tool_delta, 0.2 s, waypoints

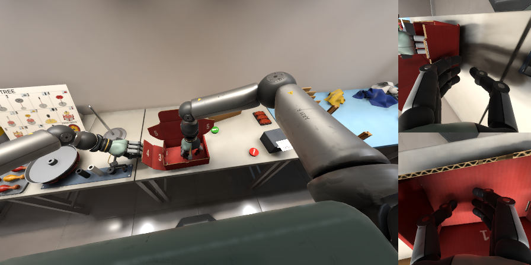R -39 648 364, -1 100 0, -100 -1 -9, 28, tips 0 -24 145, 23 24 147, 0 22 147, -23 23 147. L -287 598 333, 72 69 12, -67 73 -12, 17, tips 0 19 145, 23 -15 146, 0 -16 146, -23 -16 146. Base. Head -9 52. Camera 669, 0 78 62, 100 0 0

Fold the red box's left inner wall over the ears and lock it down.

R500495511500500500507t500494502i500499500m500502500r500500499 L511460514507500500491t500491497i500505499m500504499r500504499 B500500500 E501500
